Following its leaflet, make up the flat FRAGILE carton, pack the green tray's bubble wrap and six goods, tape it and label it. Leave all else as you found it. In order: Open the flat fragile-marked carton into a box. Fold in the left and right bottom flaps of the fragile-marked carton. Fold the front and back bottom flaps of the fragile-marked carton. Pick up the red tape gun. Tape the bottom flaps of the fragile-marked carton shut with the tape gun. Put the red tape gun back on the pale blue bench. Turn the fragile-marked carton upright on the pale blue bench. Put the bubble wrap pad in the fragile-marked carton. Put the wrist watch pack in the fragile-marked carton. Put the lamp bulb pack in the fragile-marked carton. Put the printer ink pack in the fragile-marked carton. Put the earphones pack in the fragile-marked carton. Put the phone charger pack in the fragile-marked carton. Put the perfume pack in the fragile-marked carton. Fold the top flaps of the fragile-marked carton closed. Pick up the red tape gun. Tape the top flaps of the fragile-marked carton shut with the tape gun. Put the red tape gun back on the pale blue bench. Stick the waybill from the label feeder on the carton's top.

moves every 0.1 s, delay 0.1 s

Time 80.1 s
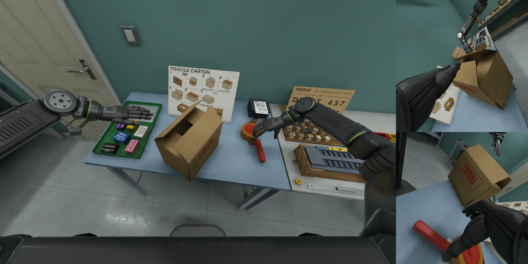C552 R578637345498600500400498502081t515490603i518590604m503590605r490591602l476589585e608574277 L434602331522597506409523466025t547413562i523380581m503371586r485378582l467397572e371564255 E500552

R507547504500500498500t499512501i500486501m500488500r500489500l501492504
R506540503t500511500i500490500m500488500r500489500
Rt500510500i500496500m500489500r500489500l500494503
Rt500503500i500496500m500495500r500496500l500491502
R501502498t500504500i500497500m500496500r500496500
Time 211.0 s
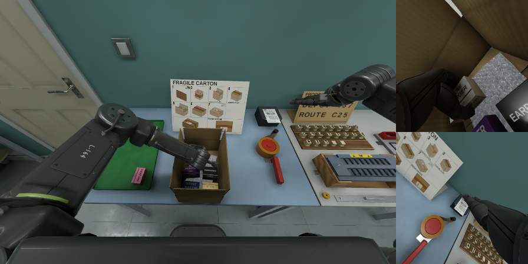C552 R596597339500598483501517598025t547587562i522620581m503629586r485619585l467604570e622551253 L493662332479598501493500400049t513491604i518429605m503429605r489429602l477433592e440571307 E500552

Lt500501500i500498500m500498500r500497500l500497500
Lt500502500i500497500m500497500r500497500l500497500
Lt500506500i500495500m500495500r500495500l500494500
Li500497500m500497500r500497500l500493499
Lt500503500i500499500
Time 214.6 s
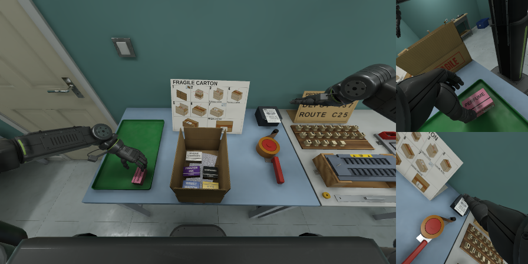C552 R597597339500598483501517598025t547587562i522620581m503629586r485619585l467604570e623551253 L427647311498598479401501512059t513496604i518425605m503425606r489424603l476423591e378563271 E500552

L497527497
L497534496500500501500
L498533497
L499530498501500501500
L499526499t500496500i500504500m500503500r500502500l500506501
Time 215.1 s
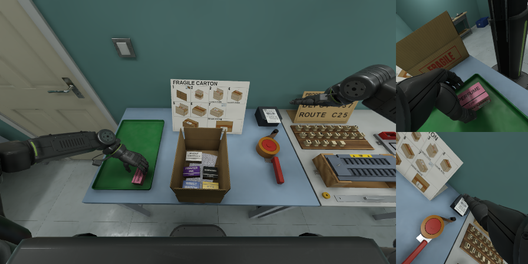C552 R597597339500598483501517598025t547587562i522620581m503629586r485619585l467604570e623551253 L426657310497598479401500512059t513496604i518425605m503425606r489424603l476423591e380567274 E500552

L500518499t500491500i500509500m500508500r500507500l500508501
Lt499497500i500505500m500506500l500505501
Lt500495500i500502500m500501499r500507500l500504500
Lt500489499i500505500m500502499r500505500l500503500
Lt501487499i500507500m500503500r500505500l500504500
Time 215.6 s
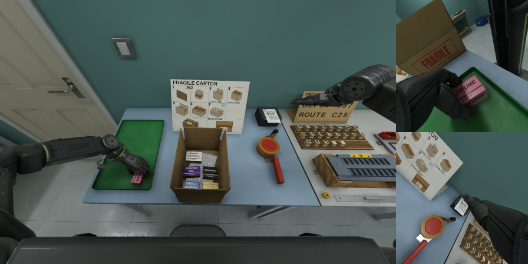C552 R597597339500598483501517598025t547587562i522620581m503629586r485619585l467604570e623551253 L426664310497598480401499512047t513490604i518431605m503431605r489432603l477431592e382571276 E500552

Lt500489499i500507500m500504500l500503500
Lt500490499i500507500m500504500l500504500
L500497499t500489498i500508499r500503499l500504500
L501485499t500488498m500504500
L503468499e492481496
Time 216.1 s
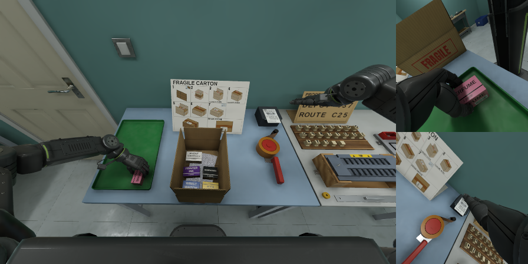C552 R597597339500598483501517598025t547587562i522620581m503629586r485619585l467604570e623551253 L426663310497598480401499512038t513485604i518435606m503434605r489435602l477437592e382571275 E500552

L506448500500498500500
L512434501500494500500r500501500
L526429504500485500500
L539432508500476500500e490472488
L551435511500469500500e495473495
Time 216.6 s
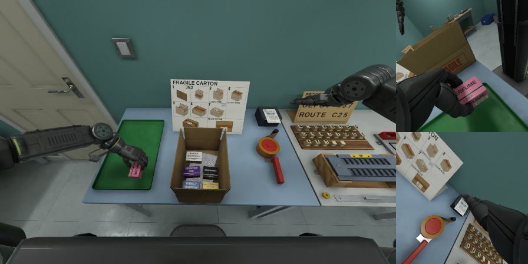C552 R597597339500598483501517598025t547587562i522620581m503629586r485619585l467604570e623551253 L431642311498598480400498503038t513485605i518435605m503435606r489435602l477438592e377561271 E500552

L558438513500466500500
L562441514500464500500
L564445514501462499500
L567452514501461499500
L570459514501460498500
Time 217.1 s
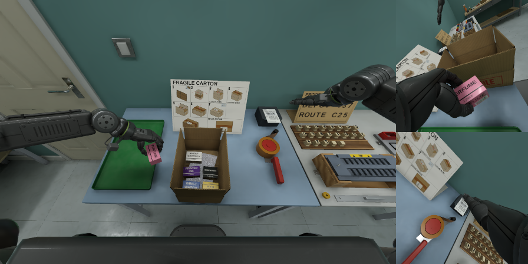C552 R597597339500598483501517598025t547587562i522620581m503629586r485619585l467604570e623551253 L454619317505598482410497456038t513485605i518435605m503435606r489435602l477438592e377549271 E500552

L573468514501459498500e537482546
L577476515501458498500
L581485518502456497500
L585491519503454497500
L587495520503453496500e594512560
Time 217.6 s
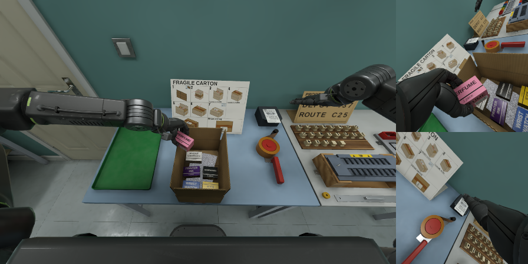C552 R597597339500598483501517598025t547587562i522620581m503629586r485619585l467604570e623551253 L484608324513598487447496415038t513485605i518435605m503435606r489435602l477438592e392542289 E500552

L584497517503455496500e603502550
L562498511503467497500e581497532
hold
L513499501
hold
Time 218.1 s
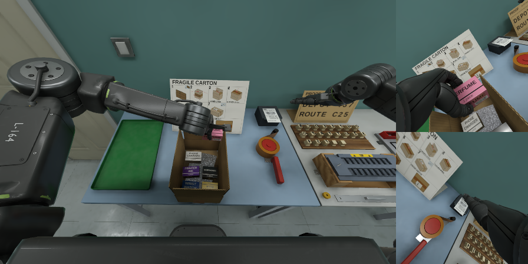C552 R596597339500598483501517598025t547587562i522620581m503629586r485619585l467604570e622551253 L509607329519598498491500400038t513485605i518435605m503435606r489435602l477438592e423543307 E500552

hold
hold
hold
hold
L499524500500499500500
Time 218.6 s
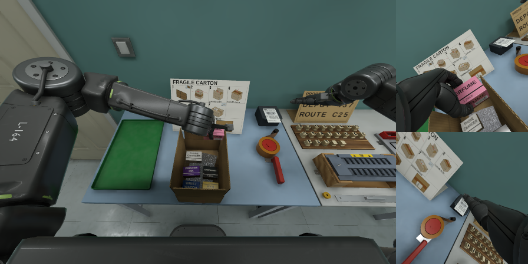C552 R597597339500598483501517598025t547587562i522620581m503629586r485619585l467604570e622551253 L510607330520598499492500400038t513485605i518435605m503435606r489435602l477438592e426543307 E500552

L498548501500499499500
L497565501e510541503
L498568500
L499568499
L499568498e512545497
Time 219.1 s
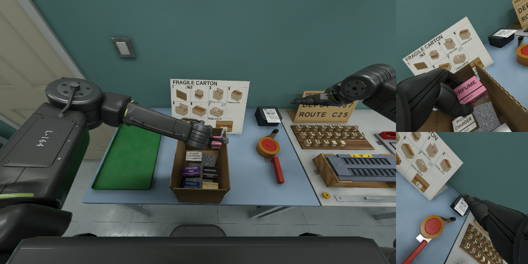C552 R597597339500598483501517598025t547587562i522620581m503629586r485619585l467604570e623551253 L510624330520598498493500400038t513485605i518435605m503435606r489435602l477438592e428554308 E500552

L499567498e512544495
L498565498e513543493
L498556498
L498545498
L499534498e503534489
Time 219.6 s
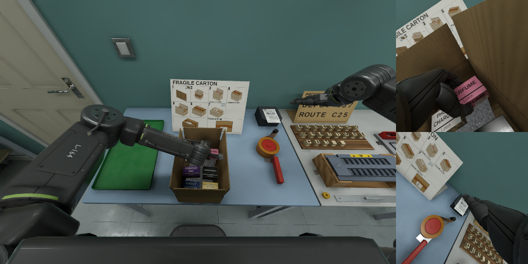C552 R596597339500598483501517598025t547587562i522620581m503629586r485619585l467604570e622551253 L509653330520598498493500400038t513485605i518435605m503435606r489435602l477438592e432572306 E500552

L499526498t501491498i499505499m500502499e501528490
L499517499t500497500i500502500m500501500r500501500e501519493
Lt500501500i500499500m500499500r500499500l499500500
L498507498t500501500r500498500l497500500
L498506498499499499500t500501500i500498500m500498500r500497500l497499501
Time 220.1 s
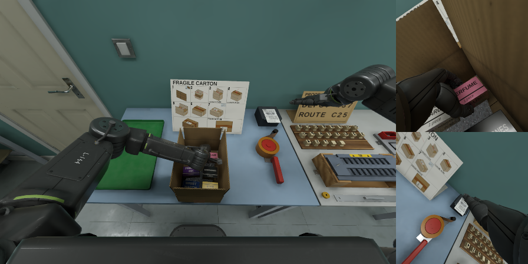C552 R596597340500599483501517599025t547587562i522620581m503629586r485619585l467604570e622551254 L510660331520598500493501400041t513487605i518434606m503434606r489434602l481436591e433580304 E500552

Lt500502500i500497500m500497500r500497500l497498501
Lt500505500i500495500m500495500r500496500l496497501
Li500497500m500497500l495495501
L499505498l495497501
Ll495500501
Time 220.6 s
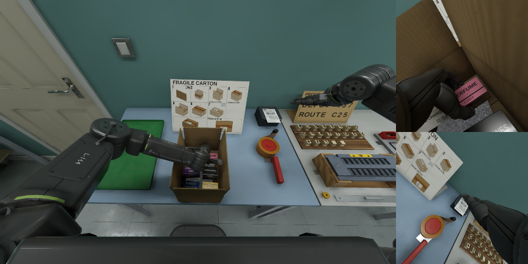C552 R596597340500598483501517598025t547587562i522620581m503629586r485619585l467604570e622551253 L509661331520598500494502400050t513491605i518429606m503429606r489428602l480426591e433581303 E500552

L499499498l494501501
L499488498
L499472499l500501500
L499455499l502501500e491471509
L499441499l502501500e488463510
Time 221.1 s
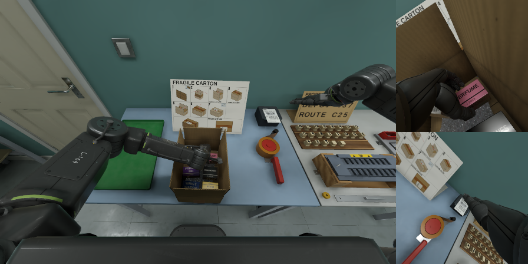C552 R596597339500598483501517598025t547587562i522620581m503629586r485619585l467604570e622551253 L509658330520598499494501400050t513492605i518429606m503429606r489429602l475426592e432580304 E500552

L499430499e487456510
L499424498e489451509
L499420498
L499419498
Re500501502 L499418498e494440502
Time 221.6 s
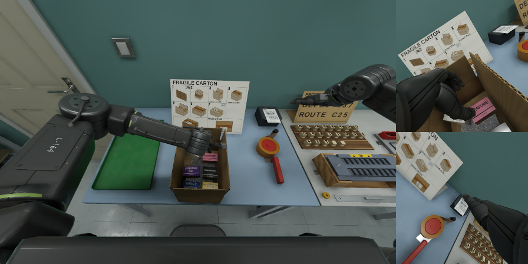C552 R597597339500598483501517598025t547587562i522620581m503629586r485619585l467604570e622551253 L510632330521598499494501400050t513492605i518429606m503429606r489429602l477427592e427563307 E500552

L499423498e497436499
L499443498
hold
L499486498
hold
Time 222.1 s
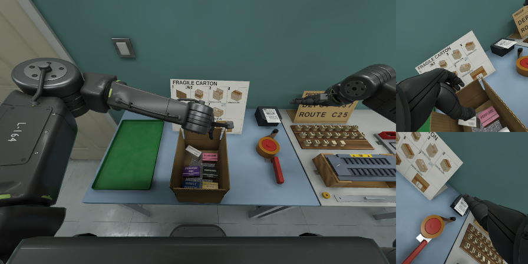C552 R597597339500599483501517598025t547587562i522620581m503629586r485619585l467604570e622551253 L509605330521598499494500400050t513492605i518429606m503429606r489429602l477427592e425543307 E500552

hold
hold
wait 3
L498499499
hold
hold
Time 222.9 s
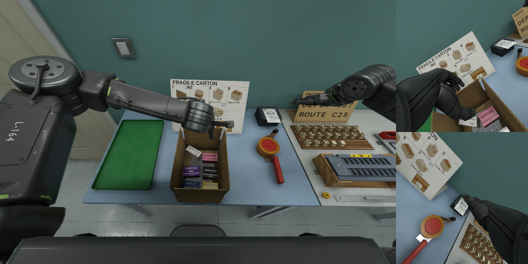C552 R597597339500598483501517598025t547587562i522620581m503629586r485619585l467604570e622551253 L509604330521598499494500400050t513492605i518429606m503429606r489429602l477427592e425542307 E500552

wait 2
Lt513495501i500492499m500497500
Lt536475495i502474494m500487501r500491500l499497499
Lt544454481i503464486m500466497r499476497l496489496
Lt530441466i504465481m501454487r497461488l493481491
Lt501444462i502480487m501463484r497462481l492477485
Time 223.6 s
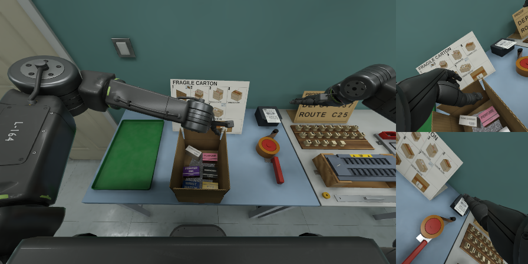C552 R597597339500598483501517598025t547587562i522620581m503629586r485619585l467604570e622551253 L509604330521598499494500400049t549470600i519404600m503412607r489418602l475423590e425542307 E500552

Lt487464475m501482488r498480488l494481484
Lt489485490i501494494m500492493r499492493
Lt491495499m500494494r499495495
Rr500503496 Lt495498500i501496496
Rt511492503i499499502 Lm500498497
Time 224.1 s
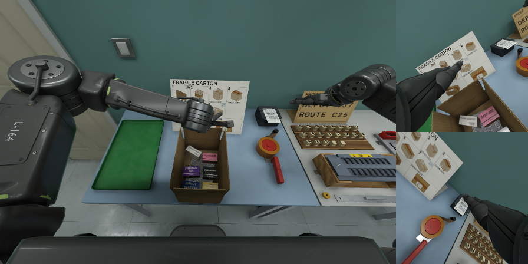C552 R597597339500598483501517598025t547587562i522620581m503629586r485619585l467604570e622551253 L509604330521598499494500400024t551415563i522382584m504374589r486382586l467397572e425542307 E500552

Rt525468515i498495504m500495503r500502498
Rt518439528i496492507m500489505r502496502l502500500
Rt488418531i496492506m500486504r503494503l505500500
Rt449416515m500489501r503494501l506501499
Rt450440499i499497502m500494500r502498499l505501499
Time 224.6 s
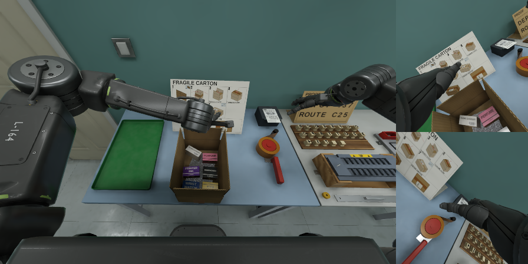C552 R597597339500598483501517598073t566529591i519613588m503617591r487616587l469604571e622551253 L509604330521598499494500400025t547413563i523379581m504371586r485378582l467397572e425542307 E500552

Rt466468490r501497500
Rt486488492
Rt495496496
R494498500t497499498 L494501500501502499500
R472496508500498502500t499499499 L474505504507513497500
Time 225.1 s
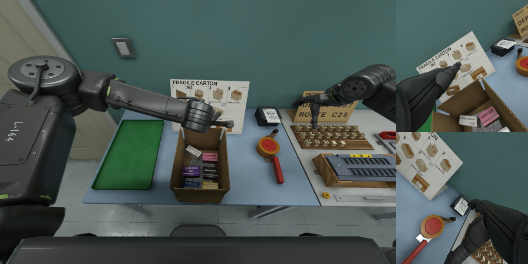C552 R597597339500598483501517598081t514469590i518610590m503611591r489611588l474605570e622551253 L509604330521598499494500400025t547413563i523379581m504371585r485378582l467397572e425542307 E500552

R446493516500497503500 L451510508514525494500
R425491523500495504500 L432514511519534492500e407517457
R414489527500495505500 L421517511521539491500e406519443
R412489528500494505500 L418518510522541492500e417512437
R414490527500495506500 L418519511521543494500
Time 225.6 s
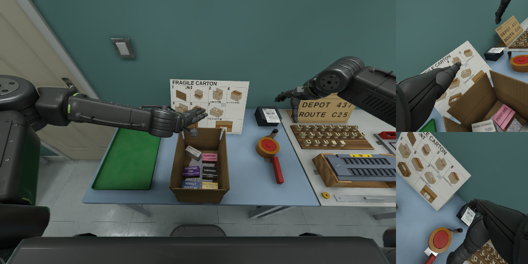C552 R577595346497598482496517598081t513469589i518610590m503611591r489611588l474605570e618551265 L492608335529595508464519409025t547413563i523379581m504371585r485378582l467397572e400547296 E500552

R415490526501495506500e459496555 L418519513520544497500
R415490527501495506500e454494554 L417519515518544499500
R414491527502495505500 L415519518517544502500e492496490
R413492526502496503500 L416519517514542504500e499509500
R411494525503497501500 L437515511509531505500e502513504
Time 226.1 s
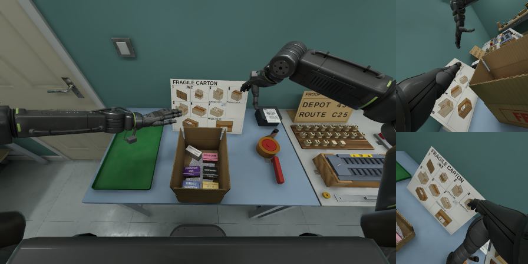C552 R543591358491598482488517598081t513469589i518610590m503611591r489611588l474605570e602549288 L461615341541590513422542453025t547413563i523379581m504371585r485378582l467397572e383546280 E500552

R411496523505498499500 L462510504504518504500e503511505
R411498521506499496500 Le503505504
R412500520508501495500
R411501519509502493500
R415502518509502493500
